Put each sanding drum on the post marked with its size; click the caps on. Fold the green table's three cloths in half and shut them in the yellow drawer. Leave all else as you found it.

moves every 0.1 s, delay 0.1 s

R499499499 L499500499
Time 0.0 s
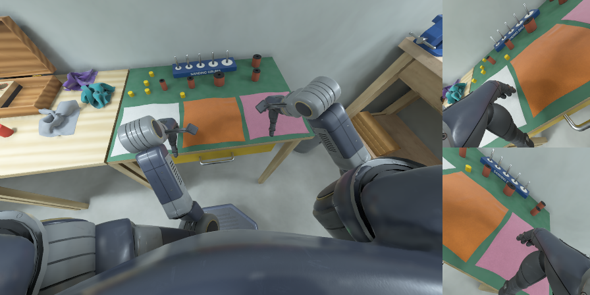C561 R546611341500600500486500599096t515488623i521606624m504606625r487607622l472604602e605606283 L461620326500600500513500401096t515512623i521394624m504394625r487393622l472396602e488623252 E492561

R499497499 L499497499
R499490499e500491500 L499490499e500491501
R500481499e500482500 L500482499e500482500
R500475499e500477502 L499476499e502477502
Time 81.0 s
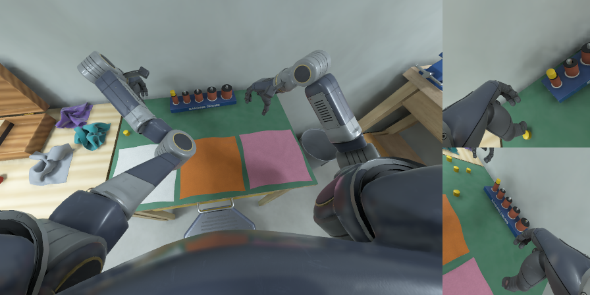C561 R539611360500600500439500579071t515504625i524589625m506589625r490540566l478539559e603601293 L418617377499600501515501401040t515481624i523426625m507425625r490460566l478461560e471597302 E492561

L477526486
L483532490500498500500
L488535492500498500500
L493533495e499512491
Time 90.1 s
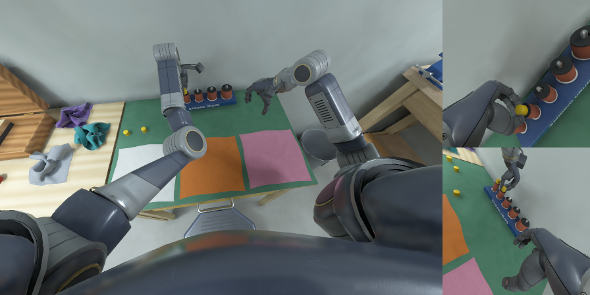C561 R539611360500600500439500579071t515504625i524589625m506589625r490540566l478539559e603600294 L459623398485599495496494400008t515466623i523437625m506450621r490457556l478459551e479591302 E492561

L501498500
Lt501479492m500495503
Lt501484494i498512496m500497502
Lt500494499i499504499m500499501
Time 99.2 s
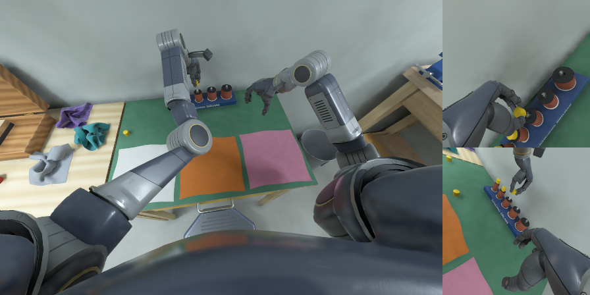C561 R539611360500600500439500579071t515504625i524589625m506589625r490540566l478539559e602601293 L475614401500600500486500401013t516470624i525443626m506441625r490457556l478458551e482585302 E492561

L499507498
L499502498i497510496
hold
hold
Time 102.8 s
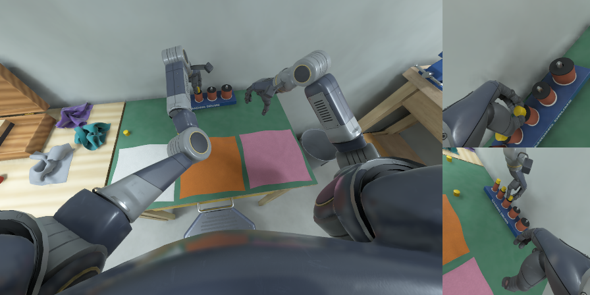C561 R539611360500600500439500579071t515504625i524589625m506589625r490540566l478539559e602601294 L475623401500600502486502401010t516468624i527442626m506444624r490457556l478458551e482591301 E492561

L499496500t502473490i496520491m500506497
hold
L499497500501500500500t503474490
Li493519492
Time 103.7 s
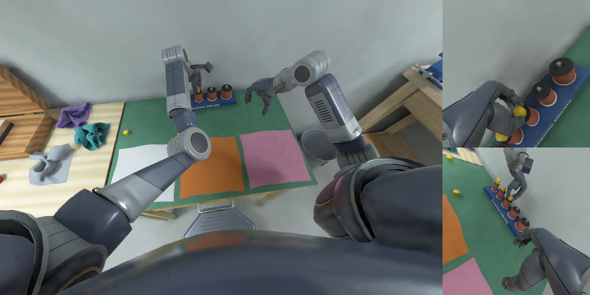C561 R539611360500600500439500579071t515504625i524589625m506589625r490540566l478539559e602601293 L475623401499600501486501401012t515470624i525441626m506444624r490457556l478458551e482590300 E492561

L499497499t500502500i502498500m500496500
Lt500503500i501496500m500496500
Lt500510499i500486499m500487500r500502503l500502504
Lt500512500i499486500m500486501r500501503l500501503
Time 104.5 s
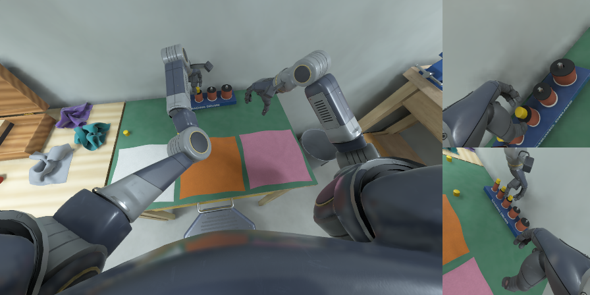C561 R539611360500600500439500579071t515504625i524589625m506589625r490540566l478539559e602601293 L475622401499600502486502401041t515482624i525426626m506427625r490459562l478460556e482590301 E492561

Lr500500502
hold
Lr500501501l501500501
Lr500501501
hold
L499498499r500500501l500501501
L499492499
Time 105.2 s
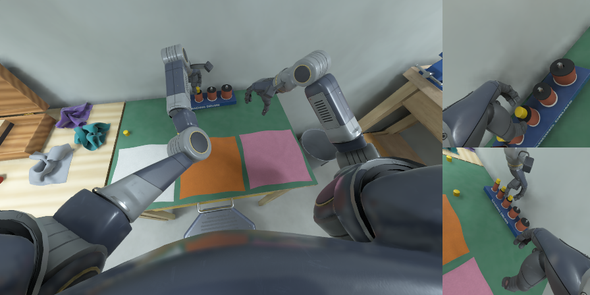C561 R539611360500600500439500579071t515504625i524589625m506589625r490540566l478539559e602601293 L475622401499600502486502401041t515481624i524425626m506426625r490460565l479460559e482590301 E492561

L499484498
L497478497
L493476495
L482481489500498500500e502496501
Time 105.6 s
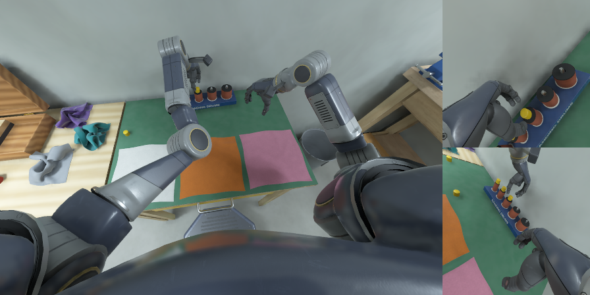C561 R539611360500600500439500579071t515504625i524589625m506589625r490540566l478539559e602601293 L474615401499600502486502401041t515481624i524425626m506426625r490459566l479461560e482588301 E492561

L472491482500495500500e503504497
L467498478499494500500
L465501477499494500500
L463502477500494499500
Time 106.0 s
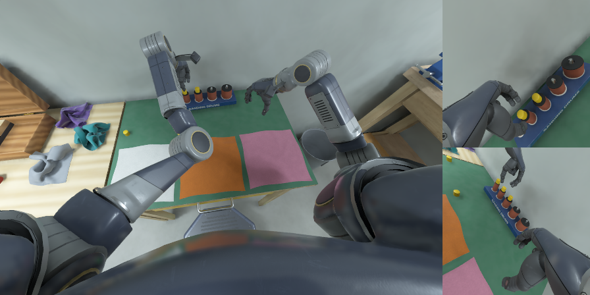C561 R539611360500600500439500579071t515504625i524589625m506589625r490540566l478539559e602600293 L462612393499600502493502400041t515481624i524425626m506426625r490459566l479461560e483589300 E492561

L463502477500494500500
L463501477499494500500
L463502476499494500500e494506500
L463502476499495500500e494505500
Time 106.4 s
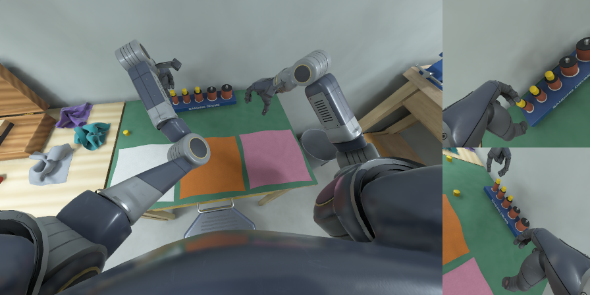C561 R539611360500600500439500579071t515504625i524589625m506589625r490540566l478539559e602600293 L446613383500600501503501400041t515481624i524425626m506426625r490459566l479461560e481595298 E492561

L464502477499495500500e491505501
L463502477499494500500e490505502
L463501477500494500500
L463501477500494500500
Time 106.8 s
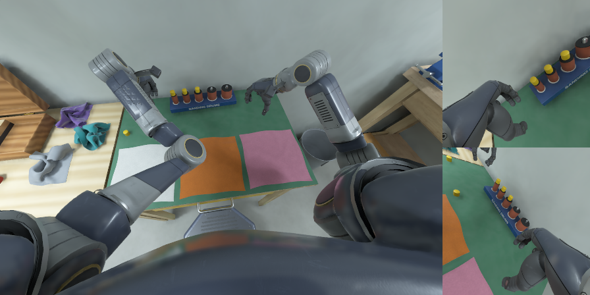C561 R539611360500600500439500579071t515504625i524589625m506589625r490540566l478539559e603600293 L430614374500600501511501401041t515481624i524425626m506426625r490459566l479461560e478597298 E492561

L464502477499494500500
L464502477499494500500
L464504477500494500500
L466509478500495499500e487503502
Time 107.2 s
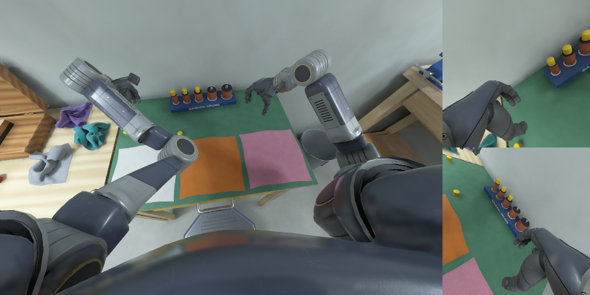C561 R539611360500600500439500579071t515504625i524589625m506589625r490540566l478539559e603600293 L414615364500600500520500402041t515481624i524425626m506426625r490459566l479461560e472600300 E492561

L468515479500495500500e488505500
L471521481500496500500e489510496
L473526482500496500500e489512494
L477530484500496500500
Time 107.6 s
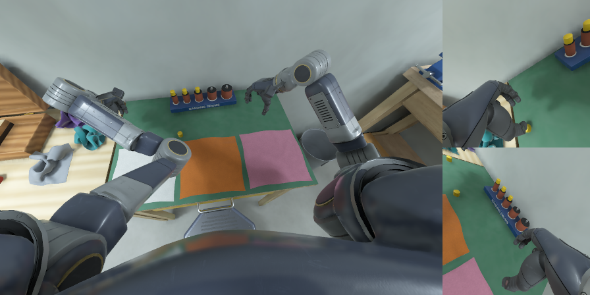C561 R539611360500600500439500579071t515504625i524589625m506589625r490540566l478539559e603601293 L400623356500600500527500404041t515481624i524425626m506426625r490459566l479461560e467603299 E492561

L483532488
L490531492500499500500
L496527496
L500521499
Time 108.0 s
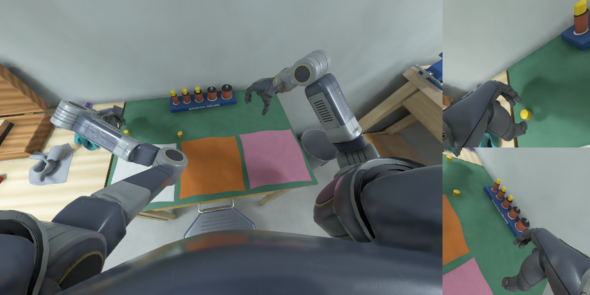C561 R539611360500600500439500579071t515504625i524589625m506589625r490540566l478539559e603601293 L394636351501600500530500405041t515481624i524425626m506426625r490459566l479461560e464609295 E492561

L501515500
L500508499
hold
hold
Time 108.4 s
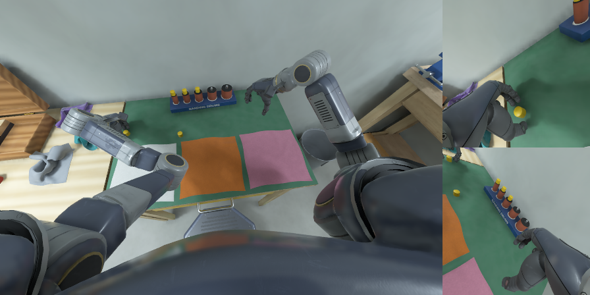C561 R539611360500600500439500579071t515504625i524589625m506589625r490540566l478539559e603601293 L394642351500600500530500405041t515481624i524425626m506426625r490459566l479461560e464612292 E492561

hold
Lt500495500i500506500m500505500
hold
Li500506500m500505500
Lt500496500i500506500m500505500
Lt500496500i500506500m500505500
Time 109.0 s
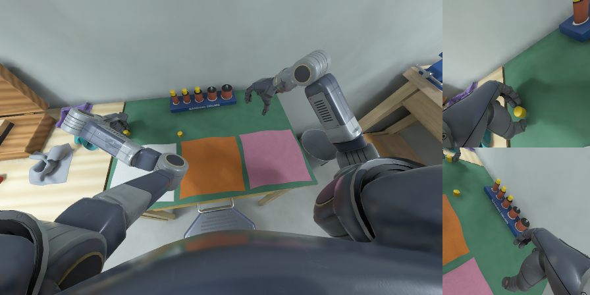C561 R539611360500600500439500579071t515504625i524589625m506589625r490540566l478539559e603601293 L394642351500600500530500405031t515477624i524431626m506430625r490459566l479461560e464612292 E492561

Li500506500m500505500
Lt499496500i500506500m500505500
Lt499496500i500506500m500505500
Lt500496500i500507499m500505500
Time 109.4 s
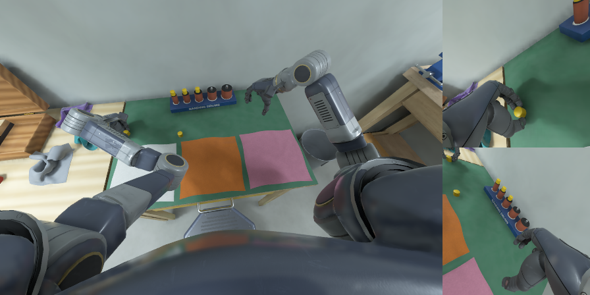C561 R539611360500600500439500579071t515504625i524589625m506589625r490540566l478539559e603601293 L394642351500600500530500405020t515473624i524438626m506436625r490459566l479461560e464612292 E492561

Lt500501500i500502499m500505500
Lm500505500
Lt501495499i499503499m500501499
Lt501486497i499507499m500502498r500500498l500499498
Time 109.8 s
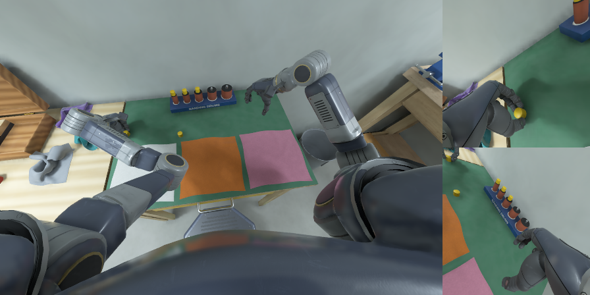C561 R539611360500600500439500579071t515504625i524589625m506589625r490540566l478539559e603601293 L394642351500600500530500405017t514473625i524441625m506442626r490459566l479461560e464612292 E492561

Lt502481495i498508498m500504497r500500497l501500497
Lt501484495i498509497m500506497l501499497
Lt502485496r500500497l501499497
Lm500507497r500500497
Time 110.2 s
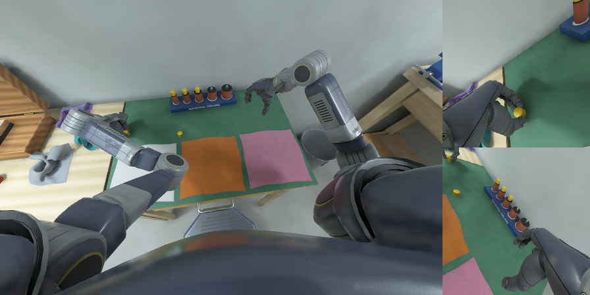C561 R539611360500600500439500579071t515504625i524589625m506589625r490540566l478539559e603601293 L394642351500600500530500405014t514470624i524442626m506441625r490460564l479461557e464612292 E492561

Ll500500498
Lr500500497l500500498
L501496500
L504489502r500499497l500499498e504494505
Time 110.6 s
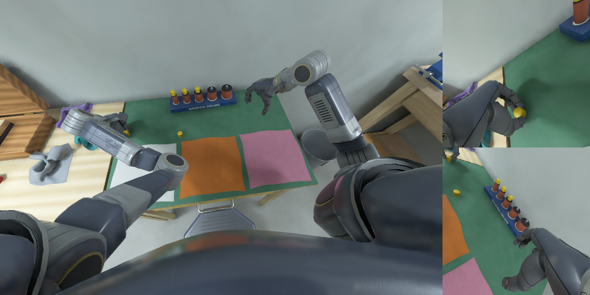C561 R539611360500600500439500579071t515504625i524589625m506589625r490540566l478539559e603601293 L394642351500600500530500405014t514470624i524442626m507441625r490460560l479460555e464612292 E492561

L509481504e506491507
L512474505e507490508
L515468507m499506498r499499498l500499498e507487510
L517464508e508484511
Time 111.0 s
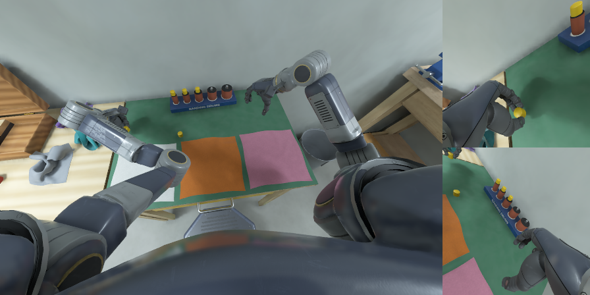C561 R539611360500600500439500579071t515504625i524589625m506589625r490540566l478539559e603601293 L397634353500600500530500405014t514470624i524442626m507441625r490459558l479459553e466609294 E492561

L518462509
L519463510
L521468511
L525475513500502500500
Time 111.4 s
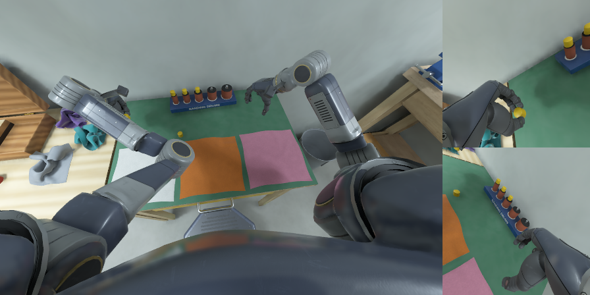C561 R539611360500600500439500579071t515504625i524589625m506589625r490540566l478539559e603601293 L405619358500600500530500405014t514470624i524442626m506442625r490458556l478458551e470602299 E492561

L530484515499505500500
L534492518500506500500e514493499
L536497519500507500500e516495497
L538499519500507500500
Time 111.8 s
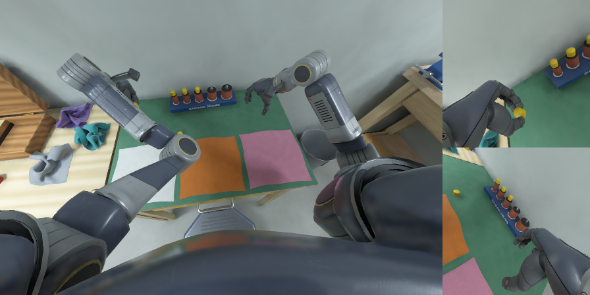C561 R539611360500600500439500579071t515504625i524589625m506589625r490540566l478539559e603601293 L419611365500600500525500403014t514470624i524442626m506442625r490458556l478458551e475598299 E492561

L538500520500507500500
L537500520501507499500
L537499519501507499500
L538499520500507500500
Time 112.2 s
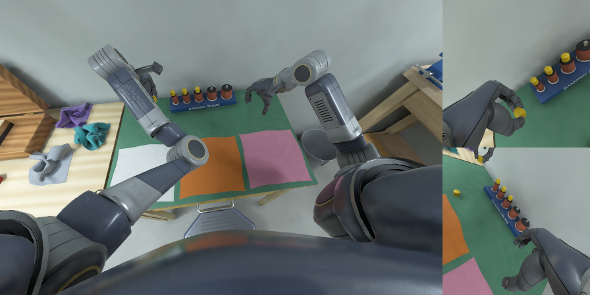C561 R539611360500600500439500579071t515504625i524589625m506589625r490540566l478539559e602600293 L435611374500600500514500401014t514470624i524442626m506442625r490458556l478458551e480597298 E492561

L538499520500507500500e510491500
L537500519501507500500e509490501
L537500519501507500500
L538499519500507500500
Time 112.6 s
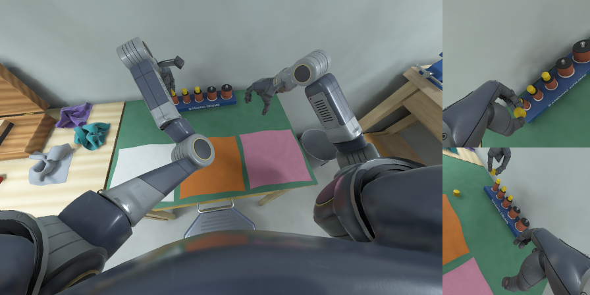C561 R539611360500600500439500579071t515504625i524589625m506589625r490540566l478539559e602600293 L452611383500600500503500400014t514470624i524442626m506442625r490458556l478458551e484594297 E492561

L537499520500507499500
L537499520501507499500t503483495i498510496m500507497r500499500
L537500519501507500500t503481494i498511496m500508497
L537499519501508500500t504479493i498512496m500509496
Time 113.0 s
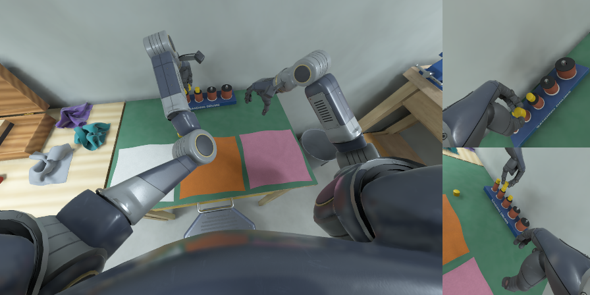C561 R539611360500600500439500579071t515504625i524589625m506589625r490540566l478539559e602601293 L470611392500600499492499400013t514470624i524442626m506442625r490458556l478458551e486589299 E492561

L537499519501507499500
L537499519501507499500t503479493e498479510
L530504516501506500500
L519510510501504500500
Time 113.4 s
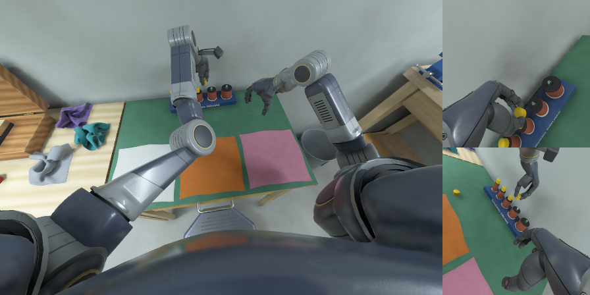C561 R539611360500600500439500579071t515504625i524589625m506589625r490540566l478539559e602601293 L487611401500600499481499402013t515470624i525443626m507442625r490457556l478458551e485582302 E492561

L508515504
L502514500t503482495i497510496m499507497
L500511499t502485496i497509497m499506497
hold
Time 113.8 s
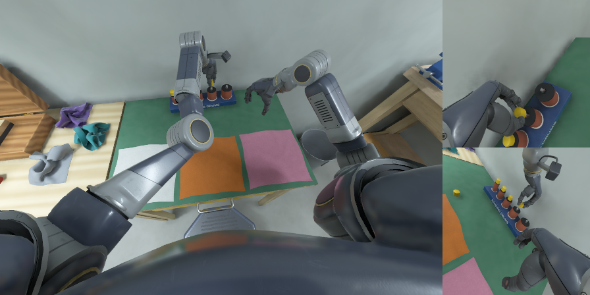C561 R539611360500600500439500579071t515504625i524589625m506589625r490540566l478539559e602600293 L492617404500600500477500403013t515470624i525443626m506442625r490457556l478458551e484581303 E492561

hold
hold
L498500498500500499500
L497501498499500498500
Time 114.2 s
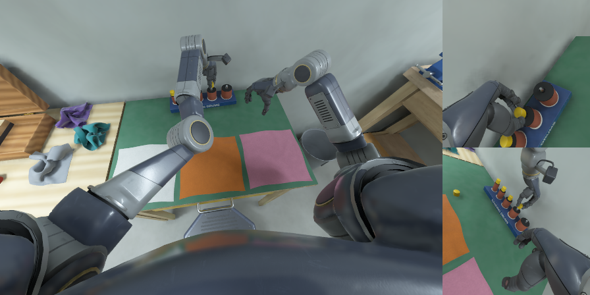C561 R539611360500600500439500579071t515504625i524589625m506589625r490540566l478539559e602600293 L493618404500600500477500403013t515470625i524442626m506442625r490457556l478458551e484582303 E492561

L497503499499500497500
L498504499499500498500
L499505498499500499500
L499504498
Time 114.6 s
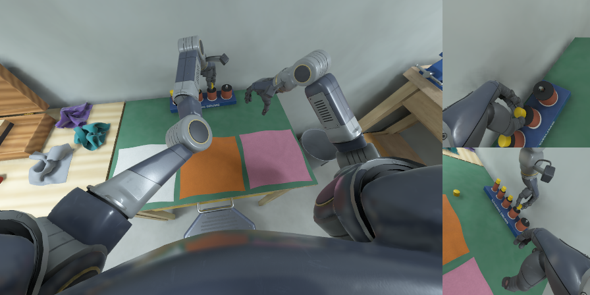C561 R539611360500600500439500579071t515504625i524589625m506589625r490540566l478539559e602600293 L492620404503600498477499403013t515470625i524442626m506442625r490457556l478458551e483582304 E492561

L499503499
L499502499
hold
hold
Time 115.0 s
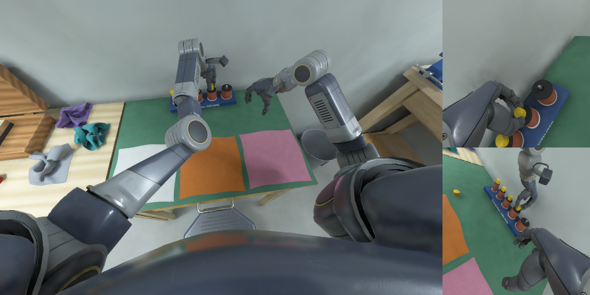C561 R539611360500600500439500579071t515504625i524589625m506589625r490540566l478539559e602600293 L492621404503600498477499403013t515470625i524442626m506442625r490457556l478458551e482582304 E492561

hold
L499500498t502481494i498511495m500506497
L499501498t503473490i497515494m500510495
L499502498t504471489m500511495
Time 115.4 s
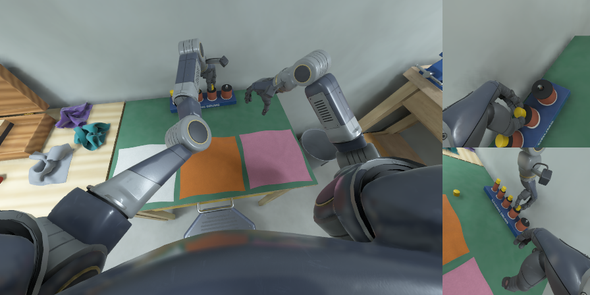C561 R539611360500600500439500579071t515504625i524589625m506589625r490540566l478539559e602600293 L492622404503600498477499403013t515470625i524443626m506442625r490457556l478458551e482583304 E492561

L499503498i496516494m499512495
L499504499
L499505499t505470488i496517493m499513494
L498506498t505466486i496519492m500514493
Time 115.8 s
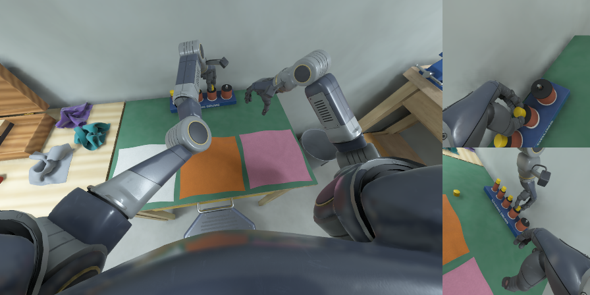C561 R539611360500600500439500579071t515504625i524589625m506589625r490540566l478539559e602600294 L492622404504600498477499403012t514469624i524443626m505443625r490457556l478458551e482583304 E492561

L498507498t506463483i495520491m500515492
L499507498t506462482i494521490m500516491
L500507499
hold
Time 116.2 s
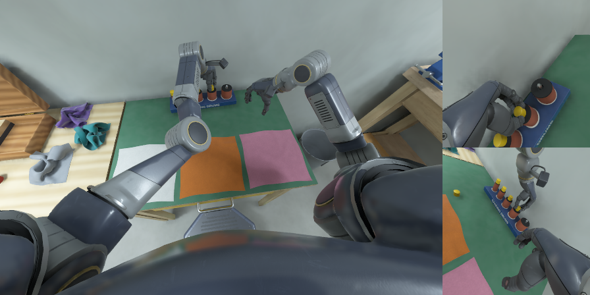C561 R539611360500600500439500579071t515504625i524589625m506589625r490540566l478539559e602601294 L492623405504600499478500403010t515468624i527444626m506443625r490457556l478458551e482584304 E492561

Li495525488m497515492
L502506497
hold
Lt503463483i497523490m496514493
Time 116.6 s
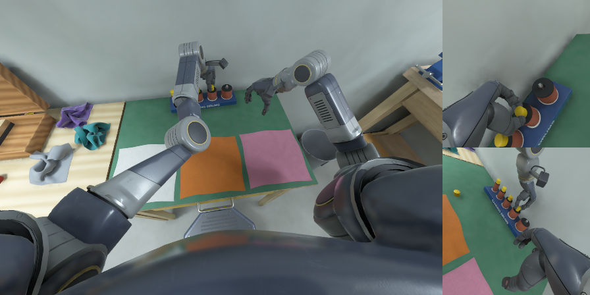C561 R539611360500600500439500579071t515504625i524589625m506589625r490540566l478539559e603601294 L492623405503600499478500402012t517469624i523441626m509443625r490457556l478458551e482583304 E492561

L502505497t502466485i497522491m496513494
L500503498t503468487i498521491m497512495
L498501499t505470488i502522491m500510495
L497499499t505471489m501509496
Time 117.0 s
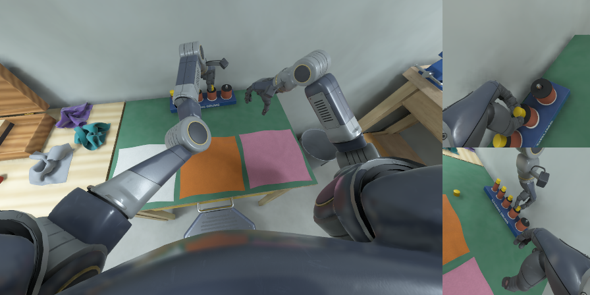C561 R539611360499600500439500579071t515504625i524589625m506589625r490540566l478539559e602601294 L492623405504600499477499403012t513469624i517440626m504444625r490457556l478458551e482583304 E492561

L498498499t504472489i501521491m501508496
L500497498t502473489i495519492m500506497
Lt502473490i493516494
L499497499
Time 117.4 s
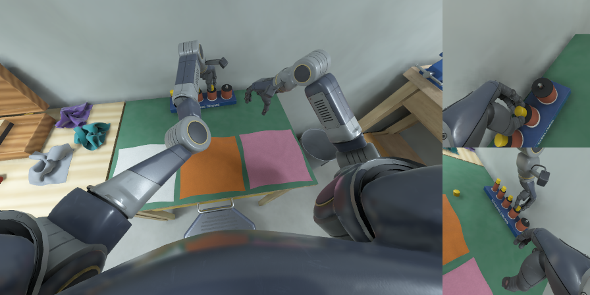C561 R539611360500600500439500579071t515504625i524589625m506589625r490540566l478539559e603600293 L492623404503600498477499403010t515469624i528443626m506445624r490457556l478458551e482583303 E492561

Lt504474490i496518492
Li496519492
Lt503481494i496514495m500506498
Lt501493498i498504499m500502499
Lt500501500i499498500m500499500
Lt500502500i499497500m500497500
